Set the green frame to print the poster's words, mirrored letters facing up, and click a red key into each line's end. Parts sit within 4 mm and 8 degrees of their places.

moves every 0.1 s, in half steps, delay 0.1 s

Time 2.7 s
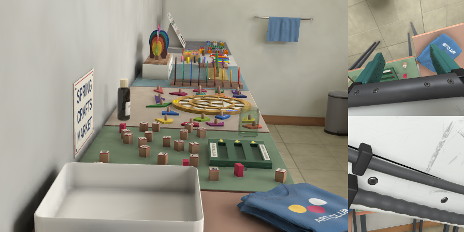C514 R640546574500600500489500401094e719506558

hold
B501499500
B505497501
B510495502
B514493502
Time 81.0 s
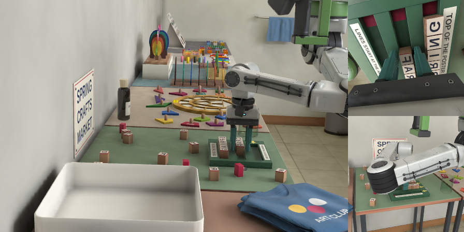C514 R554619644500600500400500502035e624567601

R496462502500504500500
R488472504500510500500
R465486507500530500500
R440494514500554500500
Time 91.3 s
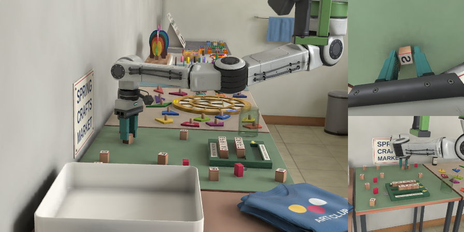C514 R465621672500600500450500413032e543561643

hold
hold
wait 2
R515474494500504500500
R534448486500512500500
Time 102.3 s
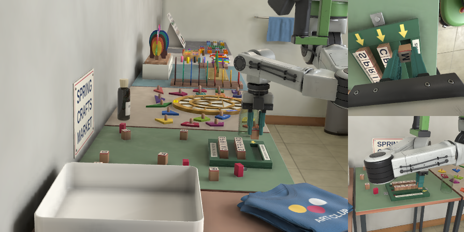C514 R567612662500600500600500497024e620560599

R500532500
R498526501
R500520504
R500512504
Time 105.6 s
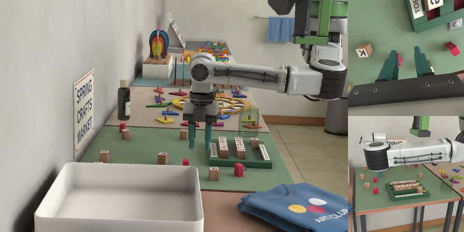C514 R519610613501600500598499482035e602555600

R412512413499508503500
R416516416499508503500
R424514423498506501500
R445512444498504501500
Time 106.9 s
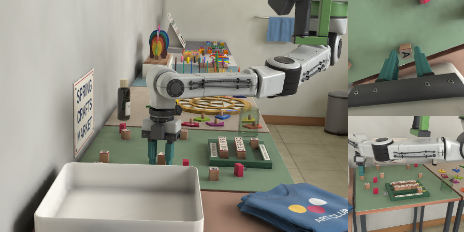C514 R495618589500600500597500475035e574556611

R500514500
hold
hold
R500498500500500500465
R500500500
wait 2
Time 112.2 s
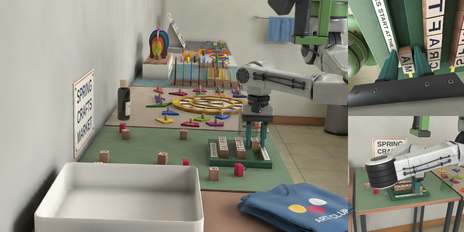C514 R567619657500600500400500502035e626561599

R500462500
R499460498
R495468491
R482480471
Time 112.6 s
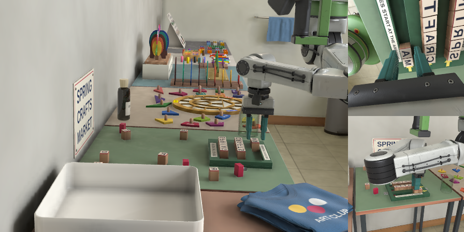C514 R567612656500600500400500502035e626558599

R469490446500498500500
R457496423502496499500
R448498408500494500500
R444500401500494500500
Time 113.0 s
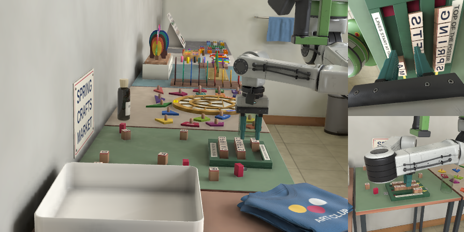C514 R559610644500600500400500500035e628555598

R441500400500494500500e492488498
R441500398498494501500e485488497
R441502398498494501500e476490497
R441506400498494501500e470498498
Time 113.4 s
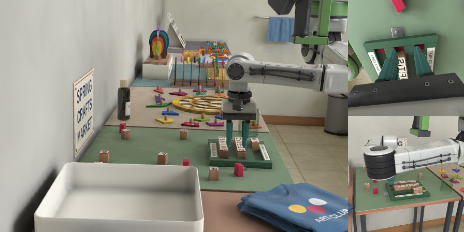C514 R547610622500600500400500496035e627553598

R441510400498494501500e459500499
R444514405498494501500e457502500
R450516411498496501500e455502501
R462514434498496501500
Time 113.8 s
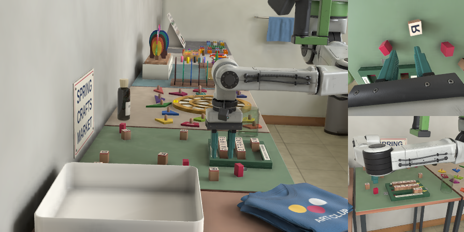C514 R535613602501600501400501491035e619553598

R475508459
R488504482
hold
hold
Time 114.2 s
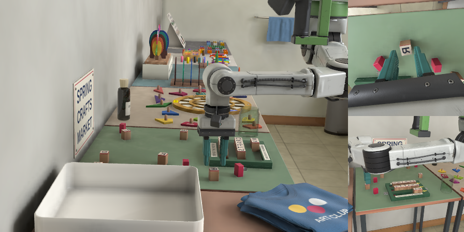C514 R531614594500600500400500490035e613553598

hold
R501514502
R501528502
R498532501
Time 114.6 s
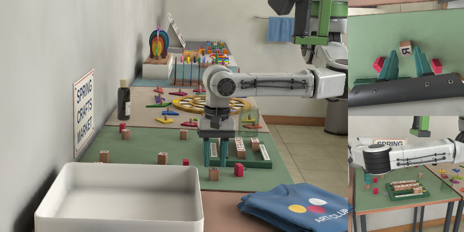C514 R531616594500600500400500490035e613554598

R498526501
R500514500
hold
hold
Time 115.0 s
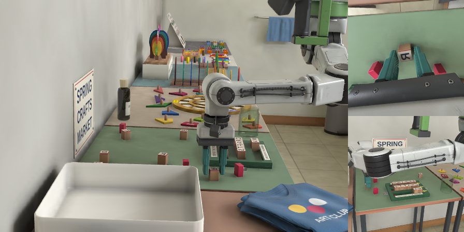C514 R531621594500600500400500490035e613557599

R500500500500500500465
hold
hold
hold
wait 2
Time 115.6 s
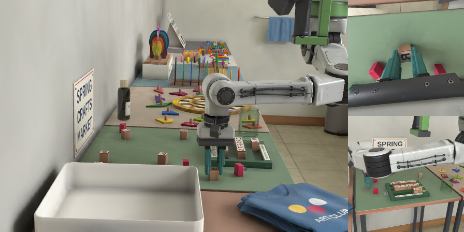C514 R531621594500600500400500490024e613557599

hold
hold
R506474511500486500500
R514448522500468500500e518472495
R525442539500440500500e527472495
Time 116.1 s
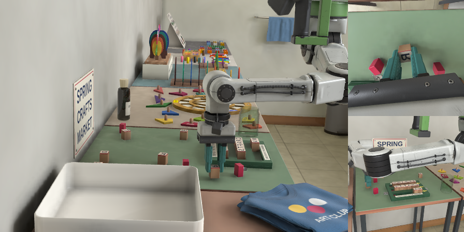C514 R532618595500600500401500483024e614557599

R534452554500416500500e532482496
R540464562500404500500e538492498
R542472566502400499500e536496499
R542482566502398499500
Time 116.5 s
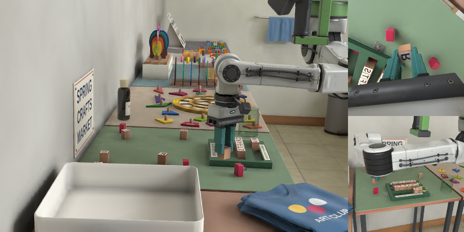C514 R539608606500600499429499430024e620552598

R542490566502398499500
R542496566500398500500e524514503
R542498566502398499500e524514503
R542500566502398499500e518518504
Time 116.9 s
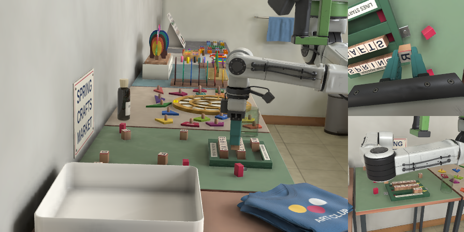C514 R548606620500600499495499400024e627554598

R542502566502398499500e518522504
R542502566500398500500e516526505
R541504564500396500500e512524505
R541508564500396500500e507526505
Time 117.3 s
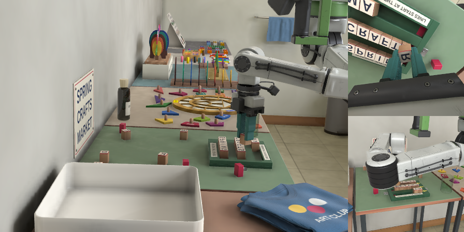C514 R557607634500600499564500423024e630559599

R541512564502400499500
R539512561502406499500
R529510546500428500500e501510502
R518508529500452500500e500480496
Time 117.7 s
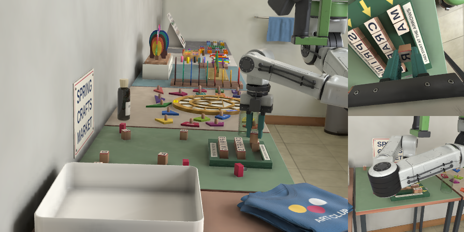C514 R565609647500600500598500482024e632565601

R509504513500476500500e502478495
hold
hold
hold
R500516500
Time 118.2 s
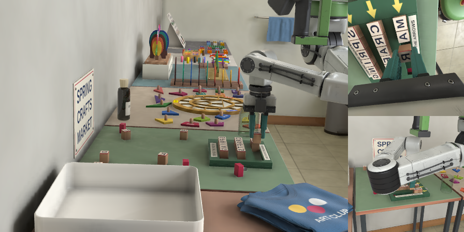C514 R567610650500600500600500498024e632562600

R500532500
R500536500
R500530500
R499522503
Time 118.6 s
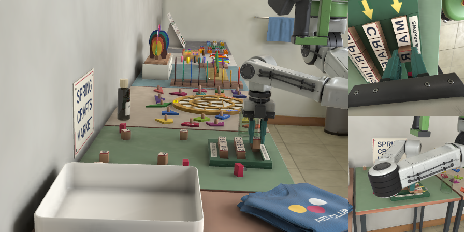C514 R567615650500600500600500497024e633566601

R500516504
R500508504
hold
hold
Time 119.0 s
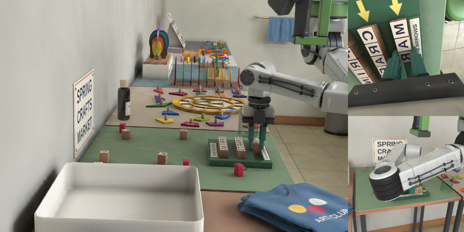C514 R567619650500600500600500497024e633568602

hold
R500500500500500500511
hold
hold
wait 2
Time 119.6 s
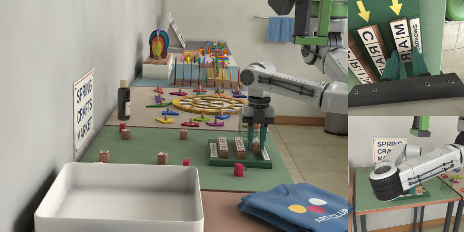C514 R567619650500600500600500497032e633568602

hold
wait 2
R500480500
R500460500
R497458499500502500500e492464489
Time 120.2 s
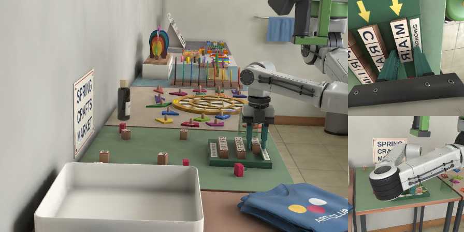C514 R567618650500600500600500497035e632568601

R489470497500508500500e486454487
R466482487500524500500e472446486
R439490476502544499500e453456489
R413496465500564500500
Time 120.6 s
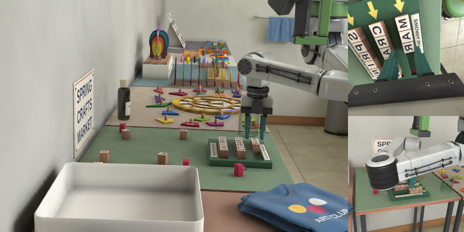C514 R563611649500600500599500489035e629558599

R394498459500576500500
R386498457500582500500
R383500456501584502500
R382502454499584503500e417514515
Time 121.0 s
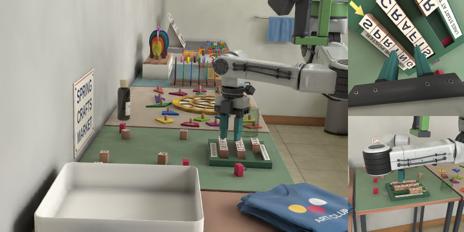C514 R543610641501600500581499441035e613554598

R382502454498584501500e415516519
R383508456500584500500e415514523
R385512455498584501500e412502527
R390514457499580503500e416494529
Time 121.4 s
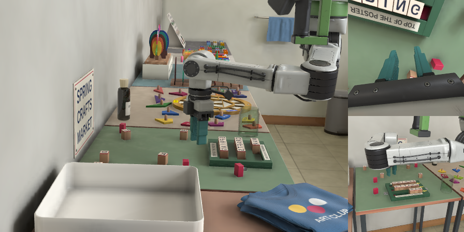C514 R518611631501600501532500405035e595556602

R399514461499574503500e420492532
R425512470498556501500
R454510482498534501500
R479506491498516501500
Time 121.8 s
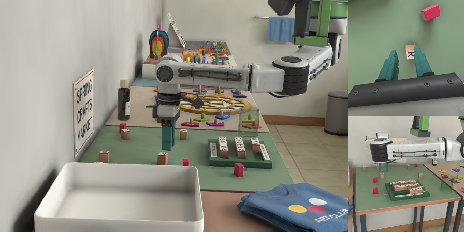C514 R497614624501600500481501402035e578555608

R494502497
hold
hold
R502514499
